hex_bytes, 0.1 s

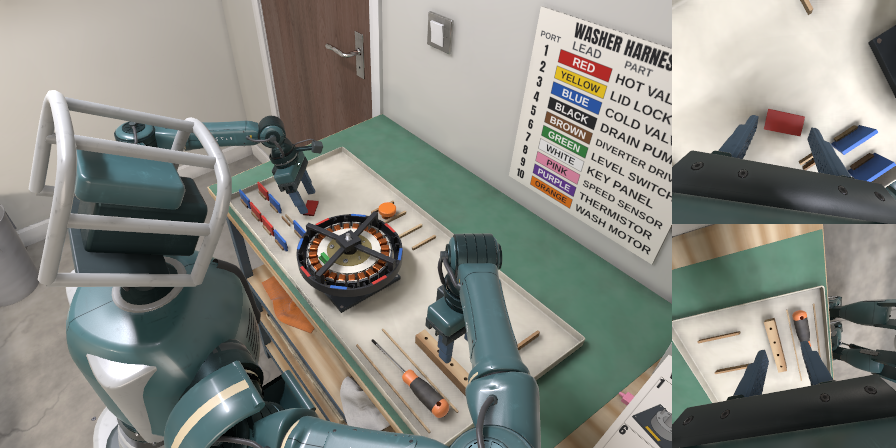R 146 721 487, -1 100 1, -83 0 -56, 46. L -138 843 1030, 29 95 -7, -20 -1 -98, 70. Base. Camera 878, -5 67 74, 100 7 0

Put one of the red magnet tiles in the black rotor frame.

80080080080080080095B7F77FF7F77FA8E980E5D7800800800
